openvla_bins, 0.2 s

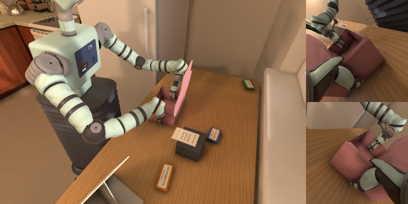R 44 105 977, 1 80 60, 43 -55 72, 3, tips 12 30 104, 17 45 104, 3 47 103. L 132 -33 1137, 3 75 66, 33 -63 70, 4, tips 13 -32 103, 18 -47 103, 4 -49 103. Base. Camera 1497, -2 -77 -63

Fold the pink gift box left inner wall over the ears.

128 128 128 128 128 128 2 128 128 128 128 128 128 128 128 128 128 132 131 128 128 128 1 128 132 130 128 126 130 129 126 129 128 128 128
